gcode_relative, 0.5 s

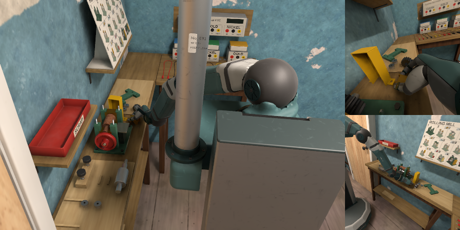R 624 468 27, 14 79 -60, 99 -17 0, 13, tips 15 27 124, 15 66 125, 7 45 63. Base. Camera -538 160 890, 81 7 -58, 11 -99 2

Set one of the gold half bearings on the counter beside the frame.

G91 G1 X1.1 Y-9.5 Z-6.6 A0.0 B0.0 C-0.6 S0.0
